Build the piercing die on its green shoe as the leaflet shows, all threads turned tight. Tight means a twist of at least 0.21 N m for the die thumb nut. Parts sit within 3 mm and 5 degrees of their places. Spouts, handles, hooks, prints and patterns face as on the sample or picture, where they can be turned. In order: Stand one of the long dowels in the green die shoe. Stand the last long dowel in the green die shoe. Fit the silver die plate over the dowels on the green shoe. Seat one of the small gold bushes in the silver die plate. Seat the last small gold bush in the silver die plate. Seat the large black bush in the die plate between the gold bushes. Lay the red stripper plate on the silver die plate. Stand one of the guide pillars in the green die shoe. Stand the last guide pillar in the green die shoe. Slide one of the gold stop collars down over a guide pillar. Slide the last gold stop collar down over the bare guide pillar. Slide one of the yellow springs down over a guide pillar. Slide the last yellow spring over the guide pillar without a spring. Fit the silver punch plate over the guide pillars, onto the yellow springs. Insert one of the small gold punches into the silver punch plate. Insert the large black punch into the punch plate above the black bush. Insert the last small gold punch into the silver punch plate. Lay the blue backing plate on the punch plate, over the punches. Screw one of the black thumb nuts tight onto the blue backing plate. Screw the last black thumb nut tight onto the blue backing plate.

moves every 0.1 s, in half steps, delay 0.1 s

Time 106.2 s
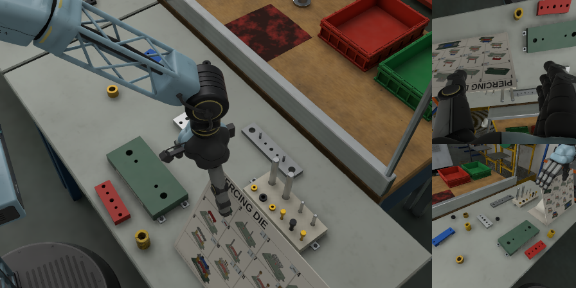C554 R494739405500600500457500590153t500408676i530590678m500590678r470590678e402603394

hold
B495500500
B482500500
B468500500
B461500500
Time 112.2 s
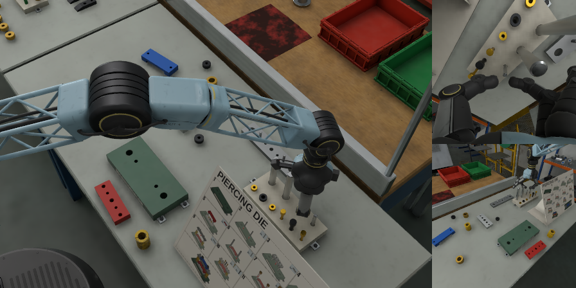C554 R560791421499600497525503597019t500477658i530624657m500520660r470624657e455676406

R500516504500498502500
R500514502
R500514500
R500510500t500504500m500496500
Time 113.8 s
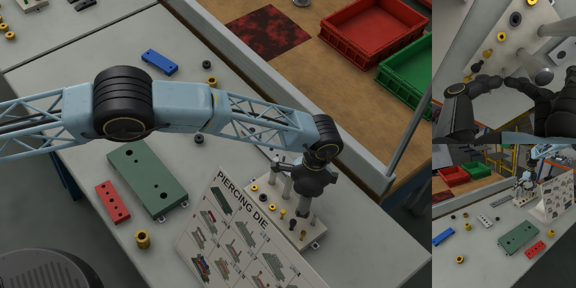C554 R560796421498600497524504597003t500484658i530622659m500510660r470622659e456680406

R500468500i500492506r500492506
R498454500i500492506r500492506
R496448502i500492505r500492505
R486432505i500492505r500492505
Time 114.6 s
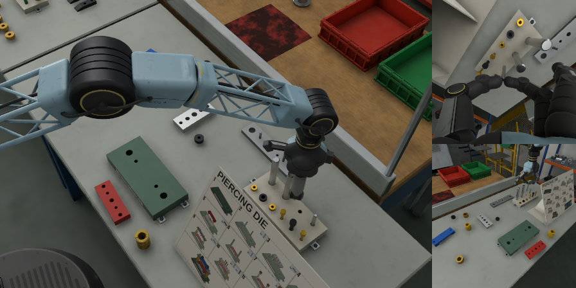C554 R551775424499600497527503596003t500484658i530602673m500510660r470602673e449662406

R392482539500514502500
R390496539500514502500
R390502539500514502500
R390504539500514502500
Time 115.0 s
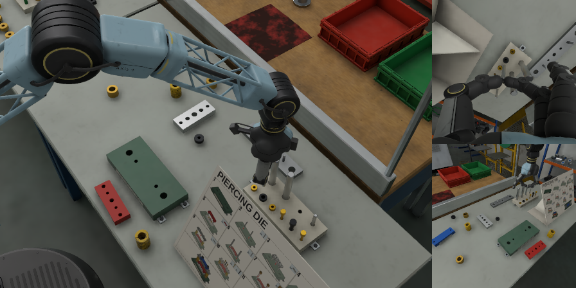C554 R530772432499600497536503593003t500484658i530596676m500510660r470596676e437642410

R392504539500514502500
R392504541500514502500
R390506539500514502500
R390506539500514502500
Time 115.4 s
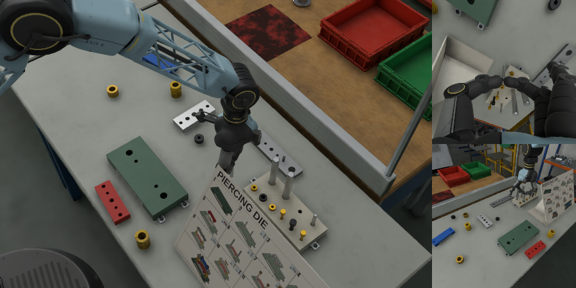C554 R508773440499600497545504589003t500484658i530596676m500510660r470596676e427630415

R390504539500514502500
R392504539500514502500
R392504539500514502500
R390506539500514502500
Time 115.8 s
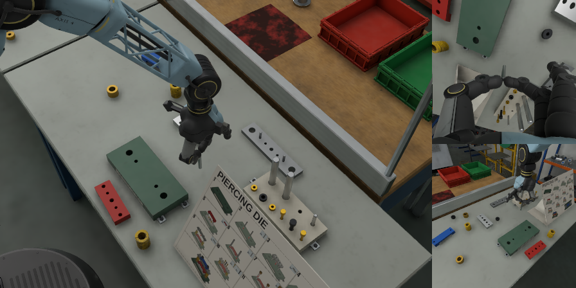C554 R486774447498600497553504584003t500484658i530596676m500510660r470596676e416621420

R390504539500514502500
R390506539500514502500
R392506539500514500500
R392514539500514500500
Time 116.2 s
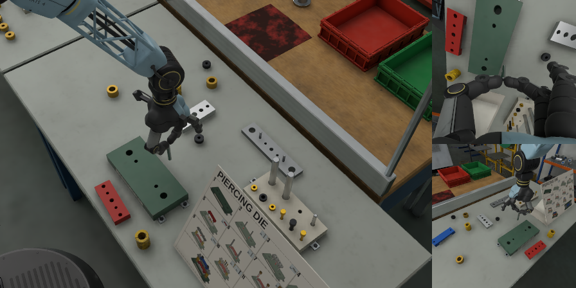C554 R465775455498600497562504579003t500484658i530596676m500510660r470596676e405615426

R397520537502512502500
R411530531502510502500
R432536522
R457538514
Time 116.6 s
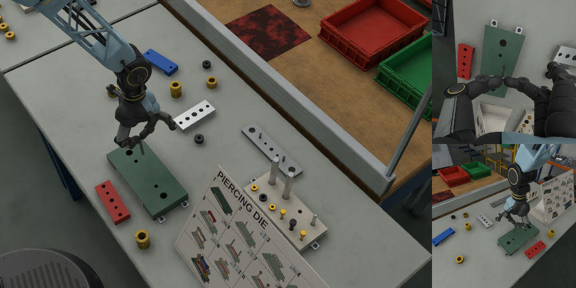C554 R445780462498600498568503573003t500484658i530596676m500510660r470596676e397612431

R477532508500500502500
R494520503
R498512500
hold
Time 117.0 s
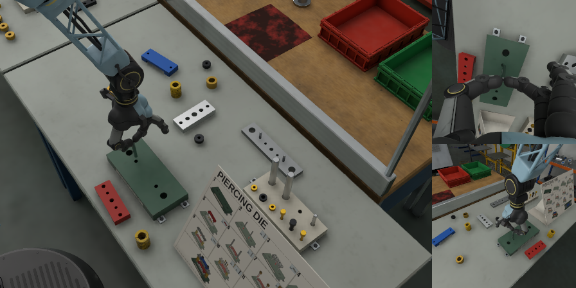C554 R441786464497600498568504573003t500484658i530596676m500510660r470596676e399614436

hold
hold
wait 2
R500502496498500500500
R499506492
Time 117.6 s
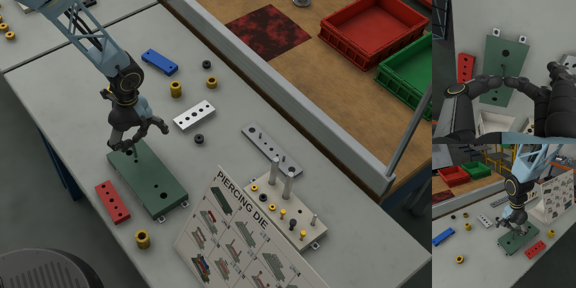C554 R441786464497600498568504573003t500484658i530596676m500510660r470596676e400614436

R499510492498500500500
R498512496
R500510498
R498510500
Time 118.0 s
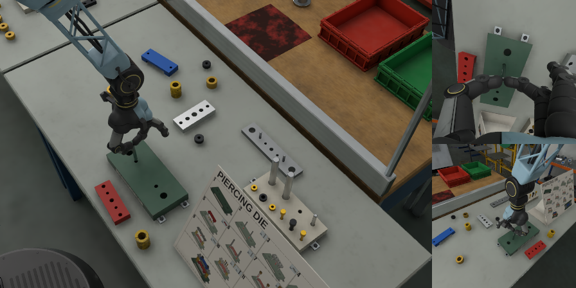C554 R441788462497600496568505573003t500484658i530596676m500510660r470596676e400615437

R500508500
R498508500
R500504500
hold
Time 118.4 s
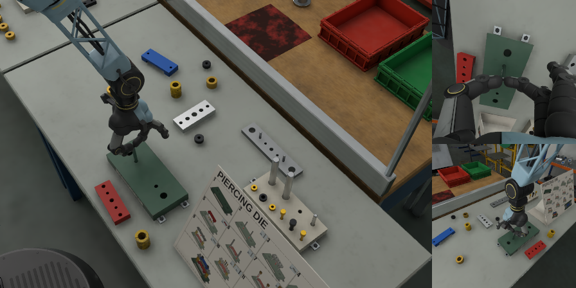C554 R441789462497600496568505573003t500484658i530596676m500510660r470596676e401616438

hold
R500504500t500510494i500504498m500485491r500504498
R500508500t500517489i500505498m500475482r500505498
R500516500t500521486i500502499m500470477r500502499
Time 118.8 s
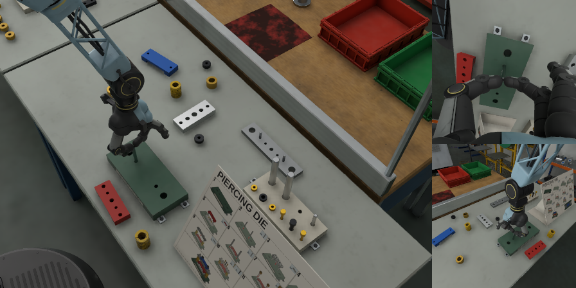C554 R441790462497600496568505573002t500484658i530597675m500510660r470597675e402616438

R500522500i500498501m500469476r500498501
R500526500
R500528500i500497501r500497501
R500534500
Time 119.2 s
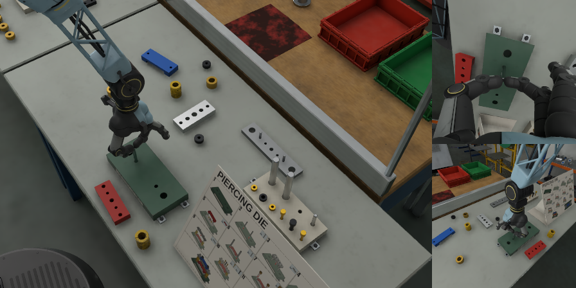C554 R441791462497600496568505573003t500485658i530597675m500510660r470597675e403617439

R498538500
R498540500
R498538498
R498534498
